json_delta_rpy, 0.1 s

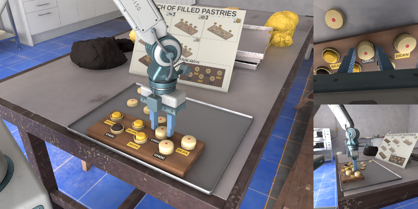R 496 -74 46, 0 0 -100, 20 -98 0, 43. Base. Camera 107 -513 477, 55 65 -52, 76 -65 0

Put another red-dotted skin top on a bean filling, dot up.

{"arm": {"position": {"x": 3.6, "y": 7.7, "z": 5.2}}}
